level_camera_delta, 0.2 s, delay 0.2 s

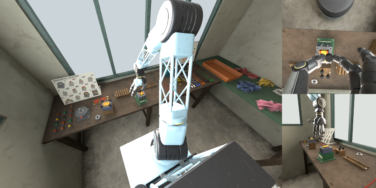R -8 713 663, 0 100 0, -93 0 -36, 19, tips 0 -22 175, 30 95 176, 0 20 178, -30 97 176. Camera 925, 0 76 65, 100 0 0

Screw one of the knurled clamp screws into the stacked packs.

R494505497500500501485t500509497i500500500m500485495r500500500
